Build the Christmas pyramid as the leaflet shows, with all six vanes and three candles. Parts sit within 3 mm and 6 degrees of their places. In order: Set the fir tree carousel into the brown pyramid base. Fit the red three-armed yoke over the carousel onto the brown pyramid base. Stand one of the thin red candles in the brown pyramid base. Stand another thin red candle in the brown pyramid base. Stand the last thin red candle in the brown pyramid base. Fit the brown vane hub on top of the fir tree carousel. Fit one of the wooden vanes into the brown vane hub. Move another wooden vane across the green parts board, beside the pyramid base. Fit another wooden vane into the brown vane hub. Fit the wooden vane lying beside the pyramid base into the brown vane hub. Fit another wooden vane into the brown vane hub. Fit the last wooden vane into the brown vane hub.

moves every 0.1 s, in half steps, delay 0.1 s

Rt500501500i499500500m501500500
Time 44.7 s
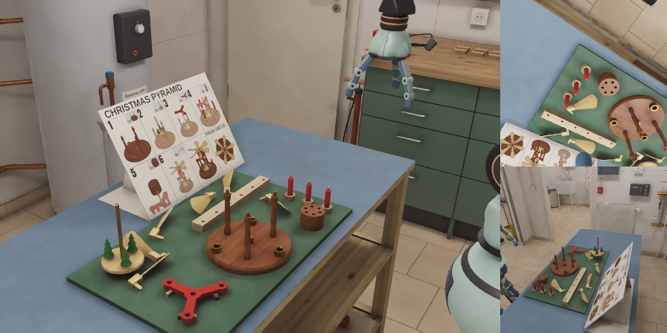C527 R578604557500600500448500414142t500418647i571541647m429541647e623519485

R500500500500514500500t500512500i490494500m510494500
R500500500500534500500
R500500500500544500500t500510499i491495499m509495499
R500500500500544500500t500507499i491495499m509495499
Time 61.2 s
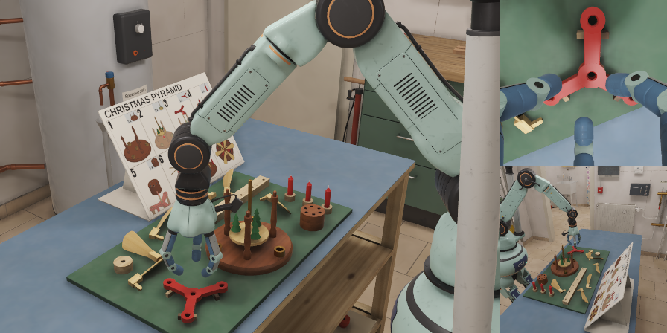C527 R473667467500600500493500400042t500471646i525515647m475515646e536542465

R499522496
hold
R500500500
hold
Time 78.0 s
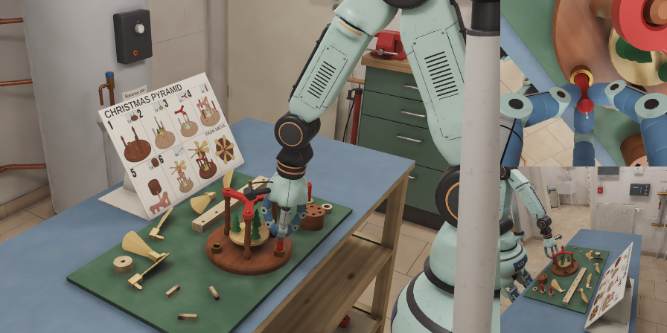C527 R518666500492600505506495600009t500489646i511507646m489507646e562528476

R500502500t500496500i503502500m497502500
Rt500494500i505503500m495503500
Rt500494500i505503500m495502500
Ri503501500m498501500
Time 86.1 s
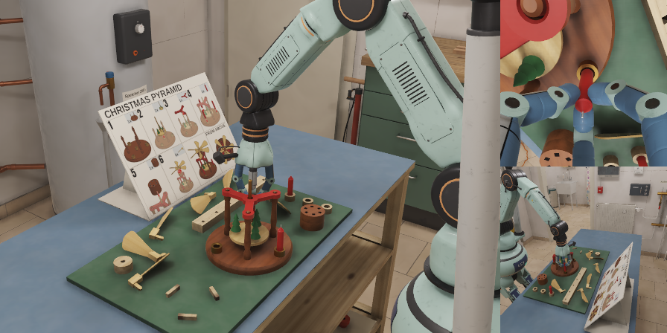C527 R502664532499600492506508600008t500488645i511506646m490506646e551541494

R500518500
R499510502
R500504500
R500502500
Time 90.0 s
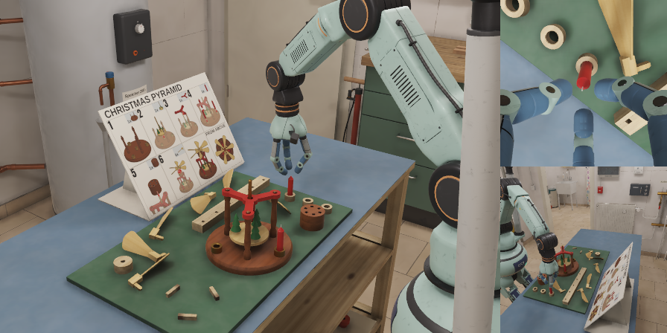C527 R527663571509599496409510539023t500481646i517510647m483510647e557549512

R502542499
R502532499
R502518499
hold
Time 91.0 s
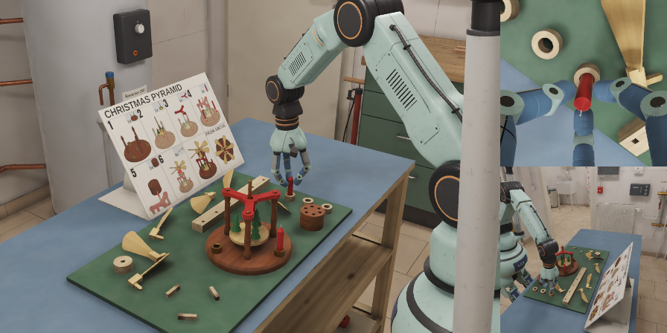C527 R527671570510599496409511539016t500484647i514508647m486508647e555553514

Rt500505500i495497500m505497500
Rt500502499i497498498m503498498
Rt500506496i491495494m509495494
Rt500511493i485492490m515491489
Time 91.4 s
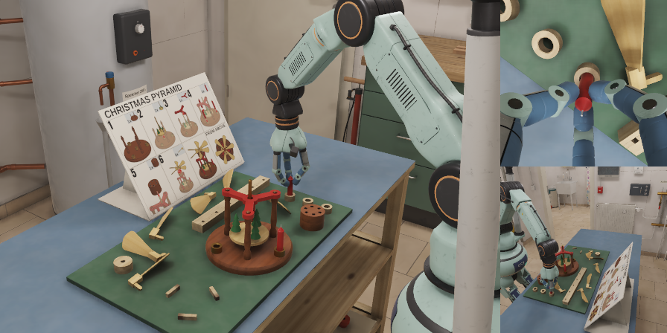C527 R527671570510599496409511539011t500487647i512507648m489506648e555552514

Rt500513493i484491490m517491489
Rt500512494m516491490
hold
hold
R500486500
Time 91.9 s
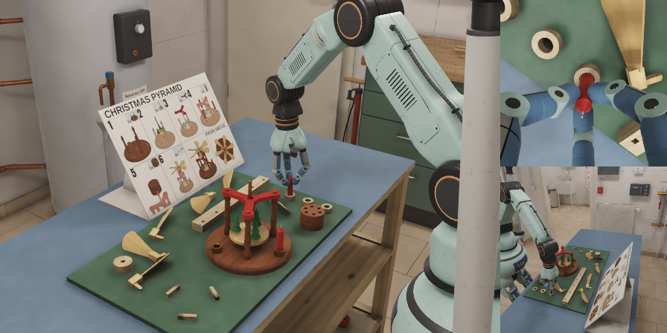C527 R527671570510599496409511539008t500488646i511506646m490506646e555553514

R500474500
R500470500
R500472500
R500482500
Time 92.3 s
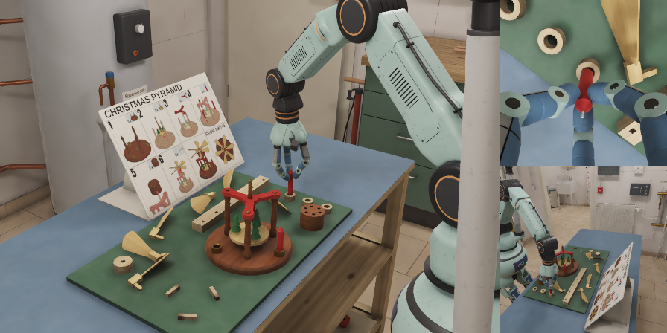C527 R527666570510599496409511539008t500488646i511506646m490506646e556550513

hold
R500500500
hold
R499498498
R488482482500494500500
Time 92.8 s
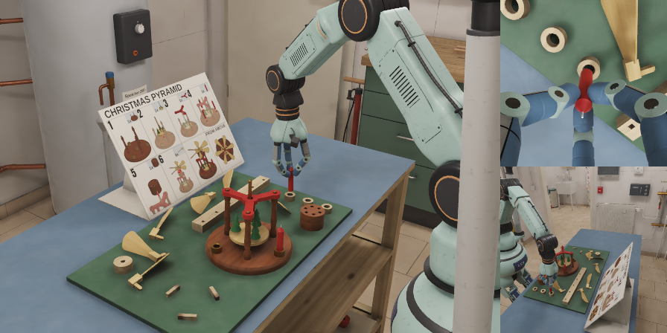C527 R527664570510599496409511539008t500488646i511506646m490506646e557549512

R477464463499488502500
R465446443499484502500
R455434428499480502500
R448432422499476502500
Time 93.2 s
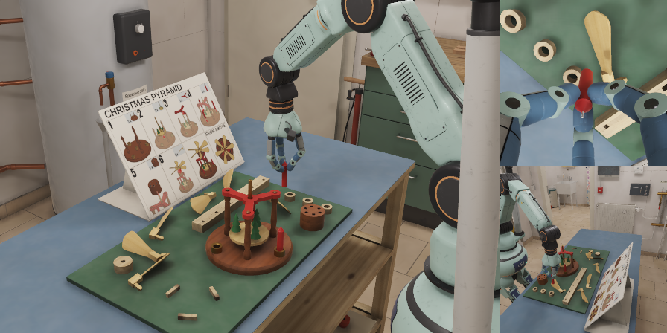C527 R521655561509600497405510530008t500488646i511506646m490505646e557544505

R445434419499476502500
R441438416498476499500
R437444415498474501500
R436454413498472501500
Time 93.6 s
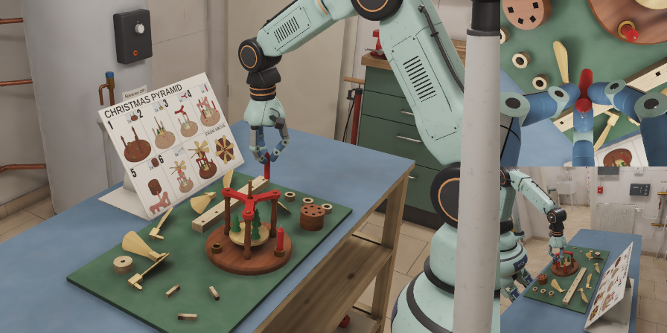C527 R509641543509600499401509512008t500488646i511506646m490505646e557536492

R434462411498472501500
R431472410499470502500
R429486407499468502500
R433508408499466502500
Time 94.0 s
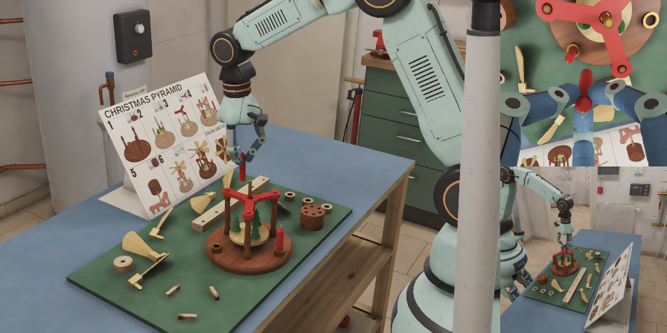C527 R494634524508600501401508490008t500488646i511506646m490505646e556533483

R437530409498464501500m516492490
R446556420498466501500
R457572433499468502500
R477570455499476502500
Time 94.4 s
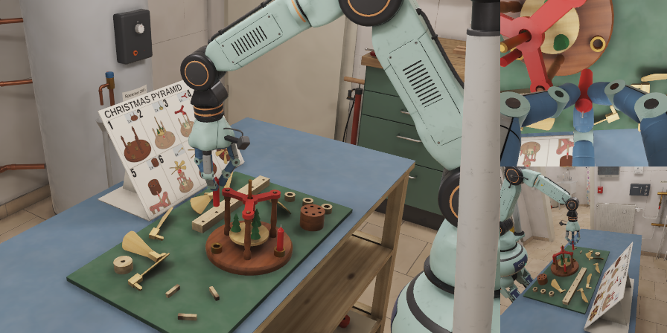C527 R481642505508600502407508465008t500488646i511506646m490506646e549535478

R493560478499486502500
R507552496499494502500
R515546504
R518540509500498500500
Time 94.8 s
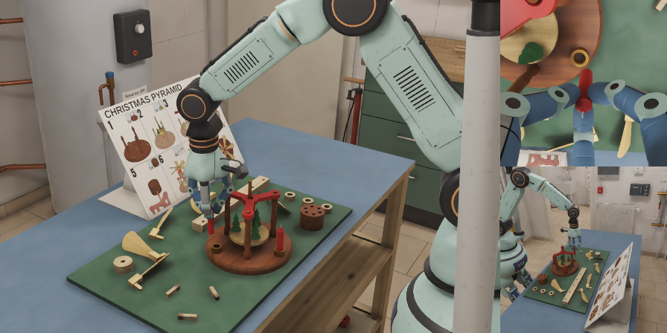C527 R480655501506600503411507456008t500488646i511506646m490506646e543539477

R516534508
R511522505
hold
hold
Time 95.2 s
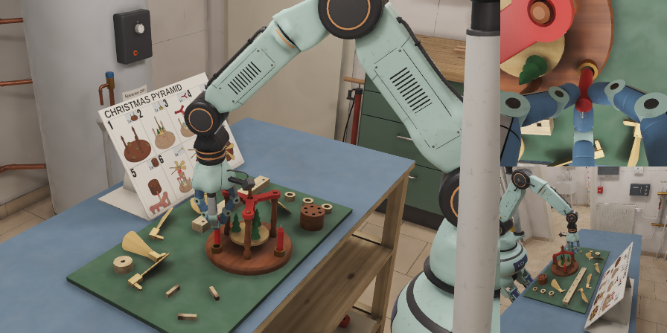C527 R483661502507600503411507455008t500488646i511506646m490506646e541541479

hold
R498506501498502499500
R496512501
R498516501
R498516499
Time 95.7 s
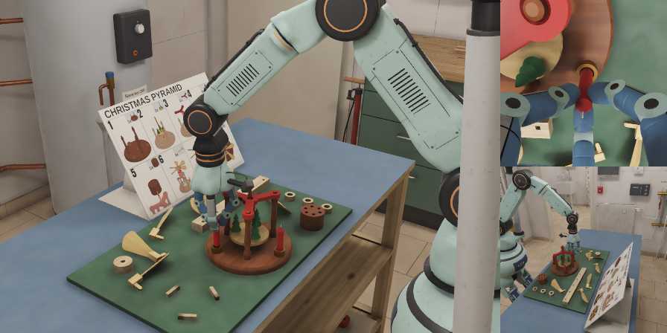C527 R482663502507600502411507456008t500488646i511506646m490506646e540542479

R500516500
R500516500
R500512500
hold
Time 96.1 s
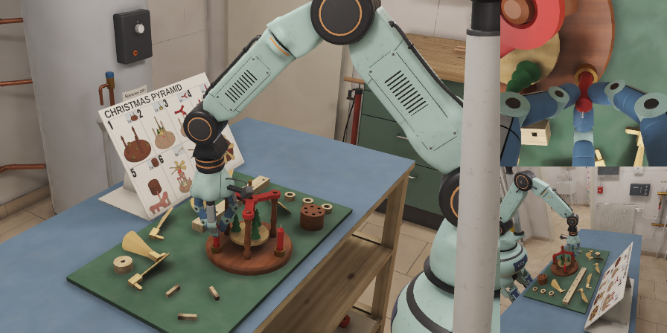C527 R482667502507600502411507456008t500488646i511506646m490506646e539543480

hold
Rt500508496i488493493m512494494
Rt500503499i496497498m504498498
Rt500499500i501501500m499501500
Rt500497500i503502500m497502500
Rt500495500i504502500m496502500
Ri503502500
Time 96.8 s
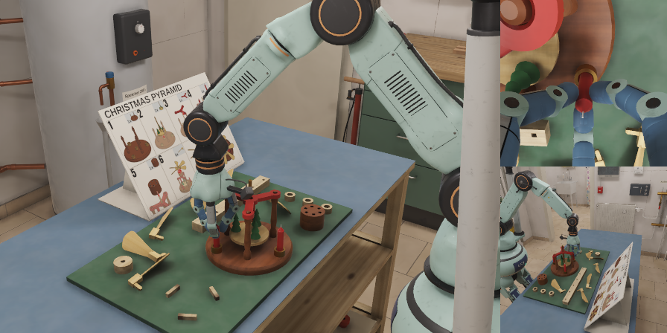C527 R482667502507600502411507456012t500486646i513507646m488507646e539544480

Rm497502500
hold
Rt500499500i501501500m498501500
hold
hold
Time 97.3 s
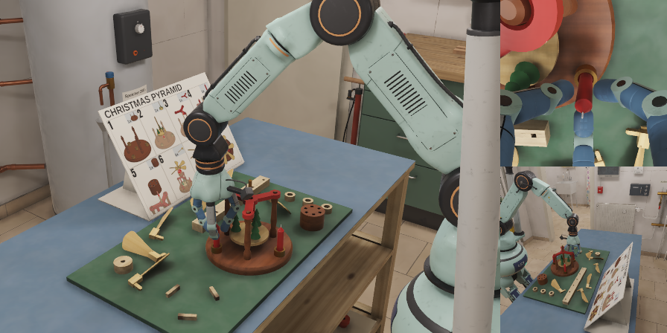C527 R482667502507600502411507456021t500482646i516509646m484509646e538544480

hold
R500476500t500493500i505503500m494503500
R496450499t500481500i516509500m484509500
R486426498t500476500i521512500m479512500
R481414503t500482500
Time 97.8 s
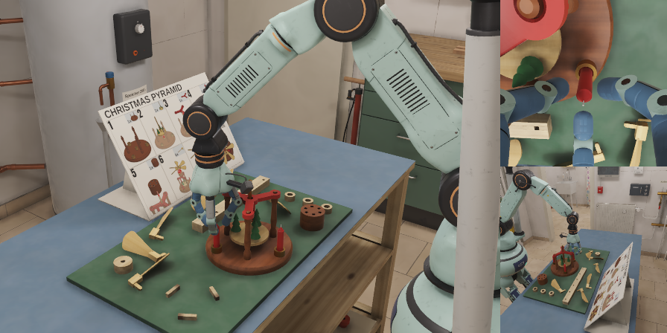C527 R482662502507600502411507456035t500474646i521512646m478512647e541542479

R502418533500504500500
R530428568500510500500
R554444584500514500500
R568460588499516502500
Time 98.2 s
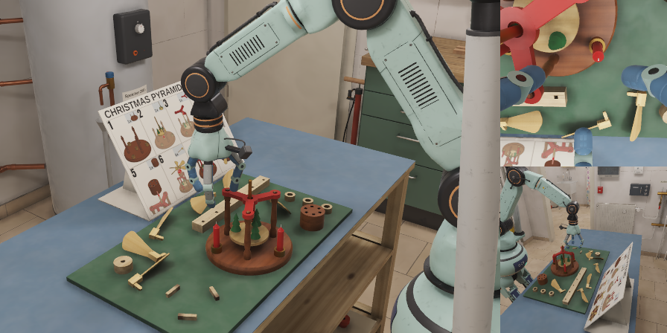C527 R482644509506600502409507459071t500456646i538522646m462521647e548536479

R580480583499520502500
R588500575501524502500
R592522565501528502500
R596538554502530501500
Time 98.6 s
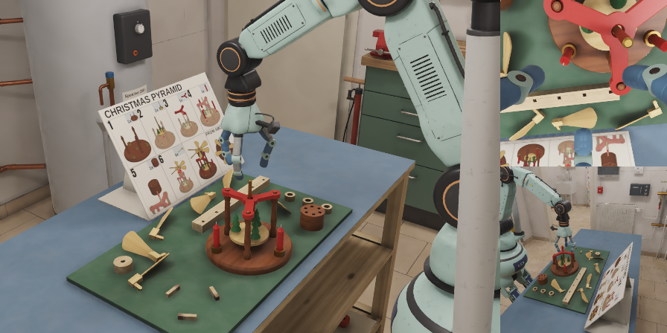C527 R499639528504600501404504473072t500456646i538522646m462522647e558532483

R592552543502532501500
R591564532501534502500
R579568521499530502500
R569566512499528502500
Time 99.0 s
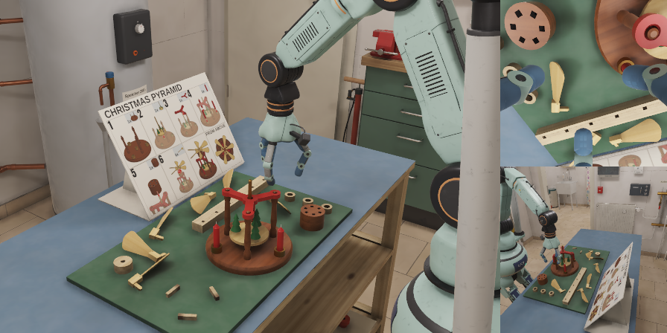C527 R520650537502600500400502497072t500456646i538522646m462522647e564531487

R552554505499522502500
R537540501500516500500
R531538502500514500500
R529536501501514502500
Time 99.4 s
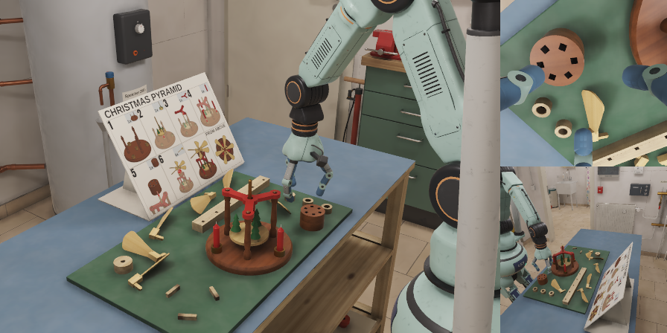C527 R532662539501600499401501514072t500456646i538522646m462522647e564533492

R529534499499514502500
R527532499500512500500
R515520500
R504506501500502500500
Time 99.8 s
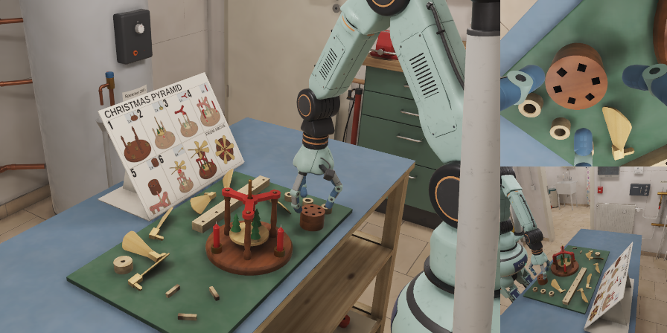C527 R538670539500600499403500524072t500456646i538522646m462522647e564535496

hold
hold
R502514499
R502528499502500501500
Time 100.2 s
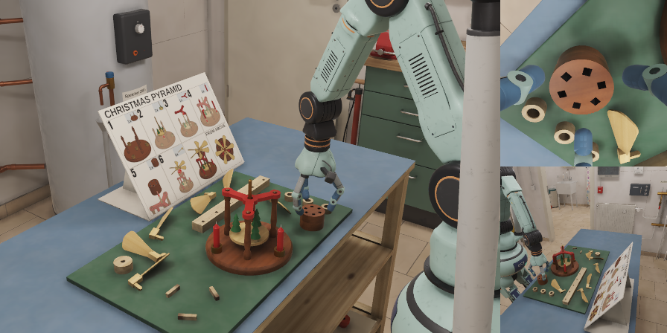C527 R539670539500600499403500525072t500456646i538522646m462522647e564535496

R502530501
R500526500
R501516498
hold
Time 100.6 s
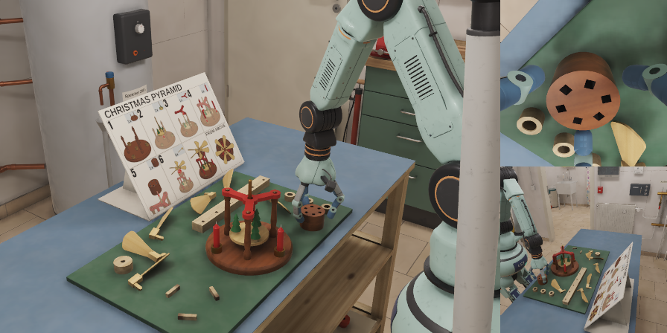C527 R539676539500600500403500525072t500456646i538522646m462522647e562538500

hold
hold
Rt500512500i490494500m510494500
hold
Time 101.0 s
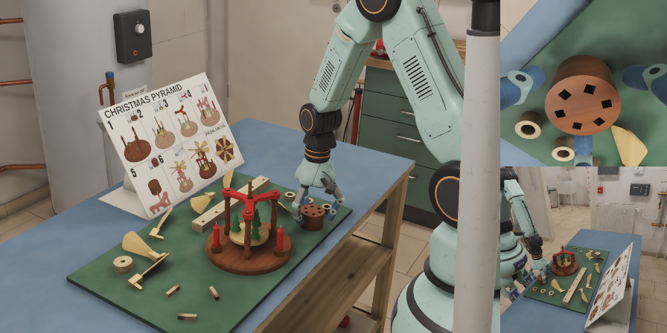C527 R539677539500600500403500525072t500456646i538522646m462522647e561538500

Rt500512500i490494500m511494500
Rt500504499i494496498m507497498
Rt500514494i482489492m519489492
Rt500524490i470483485m530482484
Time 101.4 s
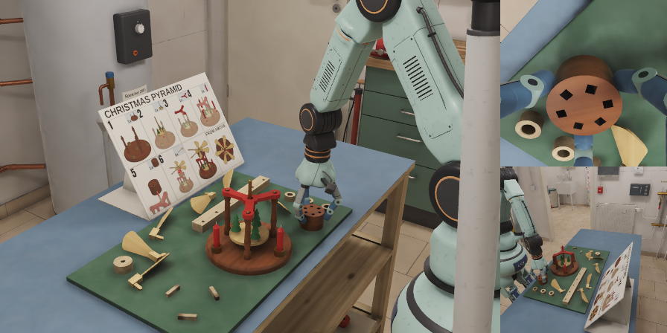C527 R540677539500600500403500525055t500465647i531518647m469518647e561538500

Rt500526489i468483483m531482483
Rt500525490i469483484
hold
hold
R500486500
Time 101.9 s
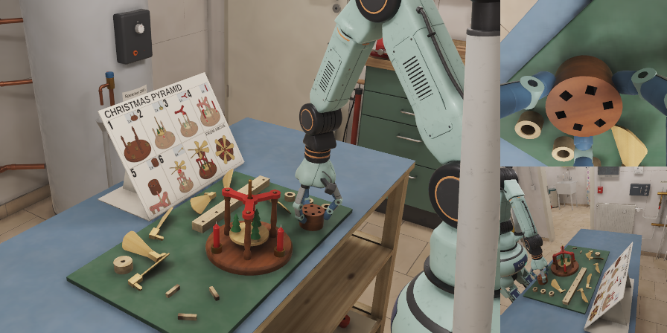C527 R539677539500600500403500525052t500466646i530517646m470517646e561538500

R500474500
R502470501
R502474501
R500484500
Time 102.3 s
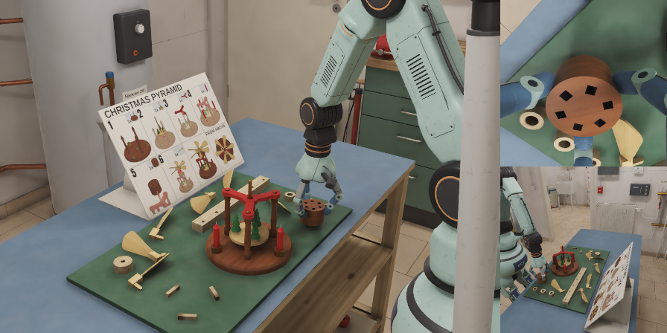C527 R540673539500600500403500525052t500466646i530517646m470517646e563536497

hold
hold
hold
R493476496501496498500
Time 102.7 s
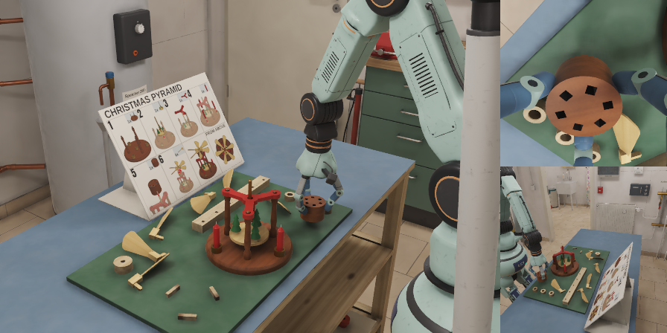C527 R540671539500600500403500525052t500466646i530517646m470517646e564535496

R482450489501490498500
R471428478500486500500
R462414471500482500500
R451410467500480500500
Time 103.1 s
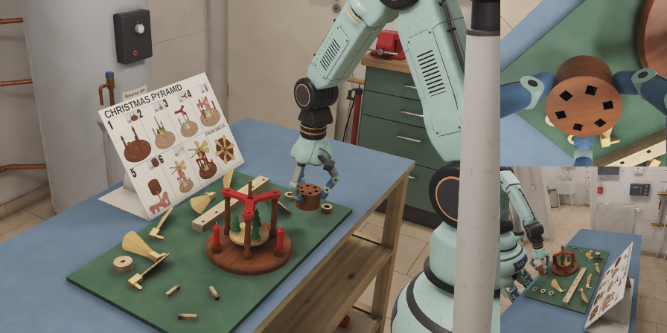C527 R535659535500600501401500517052t500466646i530517646m470517646e567531490

R442412460498480499500
R437422457498480499500
R432428453500478500500
R426438450499478502500
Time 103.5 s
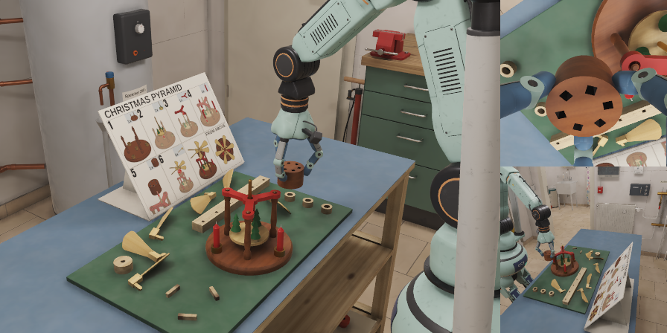C527 R522640527501600501400501501052t500466646i530517646m470517646e571525478

R425444447498478501500
R425452445498478499500
R433466449500478500500
R455494466499484502500
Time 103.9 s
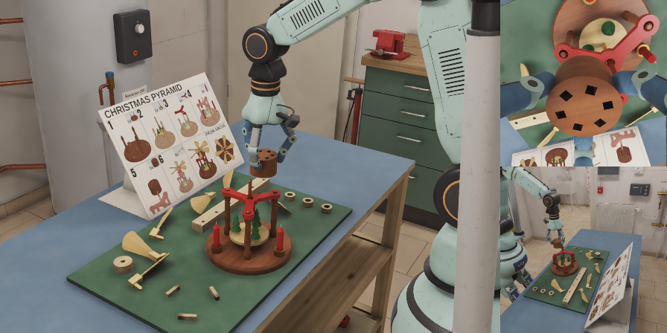C527 R505629515501600501401501485052t500466646i530517646m470517646e571524473

R476516481m530481484
R491516494498498501500
hold
R500500500
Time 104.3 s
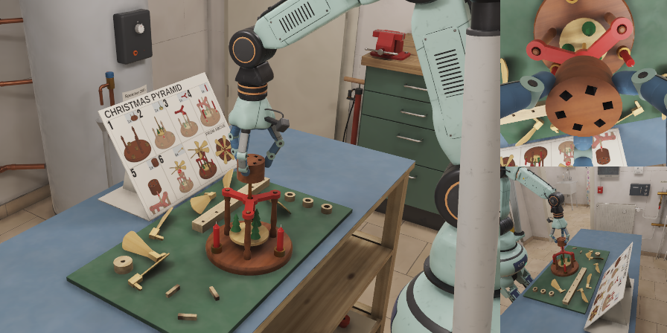C527 R501631511500600500402500479052t500466646i530517646m470517646e568525473

hold
hold
R499508502
R500516500502498501500
R500520500
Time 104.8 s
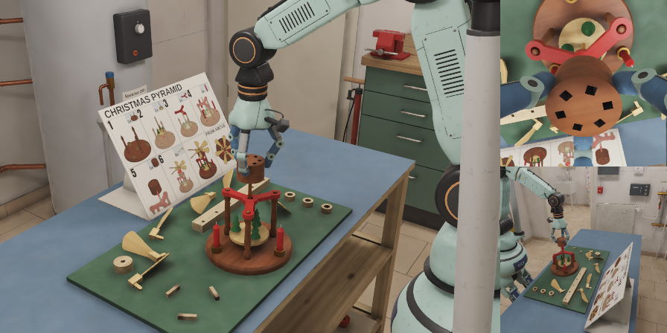C527 R500631511500600500402500479052t500466646i530517646m470517646e567526474

R500522500
R500524500
R500522500
R500512500i470482485
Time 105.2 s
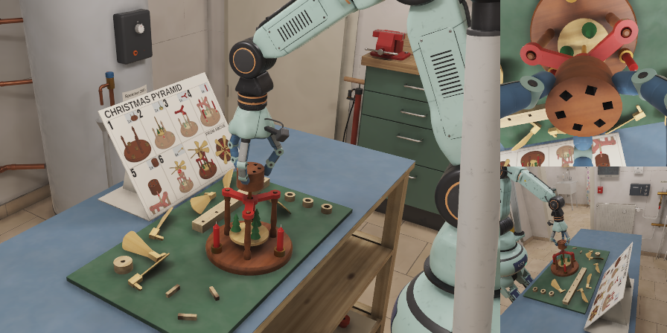C527 R500636511500600501402500478052t500466646i530517646m470517646e566526475

R500504500
hold
hold
Rt500488500i510505500m488507501
Rt500482499i511506500m484509502
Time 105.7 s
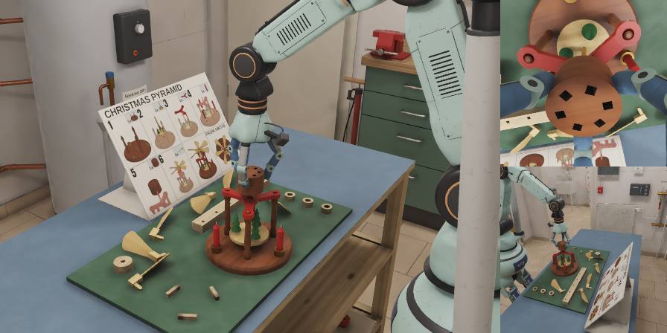C527 R500638511500600501402500478053t500466646i530517646m470517646e565527475

Rt500481499i511507500m484510502
Rt500491500i509506500m484510500
Rt500504501i501501500m488508498
Rt500508502i498499501m494504499
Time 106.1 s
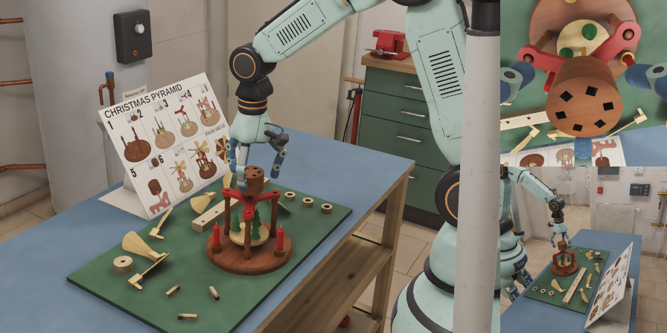C527 R500638511500600501402500478087t500448645i541524646m452527648e565527475

Rt500507501
Ri497498501
Rm501500500
Rt500501500
hold
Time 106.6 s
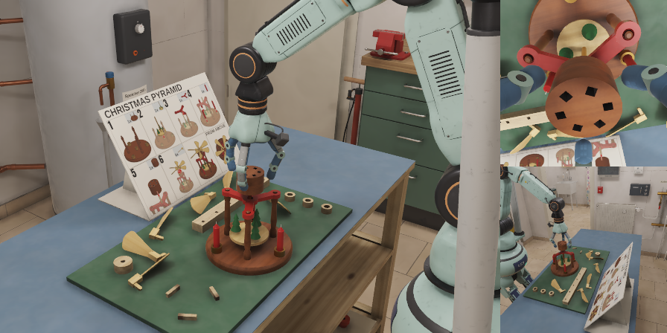C527 R500638511500600501402500478082t500457647i537521647m448530647e565527475

hold
R500476500
R497454497500504500500
R476452481497524497500
R450468462492546492500
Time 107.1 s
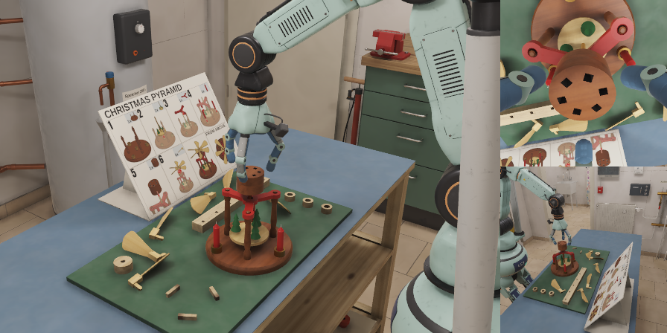C527 R500632511500600501402500482081t500457647i537521647m448530647e567526474

R422494449488562489500
R407522445489570487500
R402544448491568487500
R404558454493562488500
